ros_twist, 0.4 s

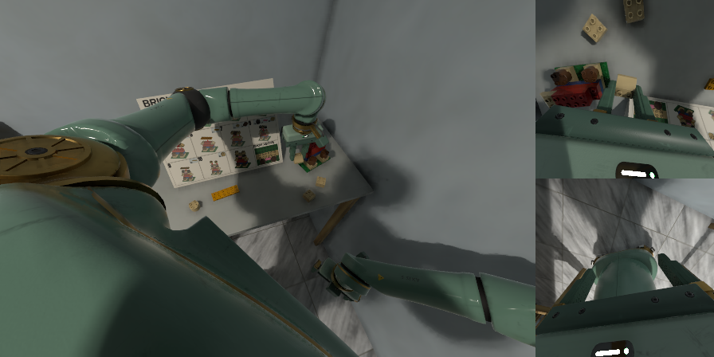R 322 -70 635, 0 0 -100, 0 -100 0, 110. L 533 241 856, 0 0 -100, -82 57 0, 30. Base. Head 40 54. Camera 141 47 1315, 44 37 -81, 64 -77 0

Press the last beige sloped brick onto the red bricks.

right_twist: {linear: {x: 0.000, y: 0.000, z: 0.000}, angular: {x: 0.00, y: 0.00, z: 0.00}}
right_gripper: {position: 0.110}
left_twist: {linear: {x: 0.032, y: 0.002, z: 0.015}, angular: {x: 0.01, y: 0.00, z: -0.70}}
left_gripper: {position: 0.021}
cmd_vel: {linear: {x: 0.000, y: 0.000}, angular: {z: 0.000}}
head: {pan: 0.00, tilt: 0.00}
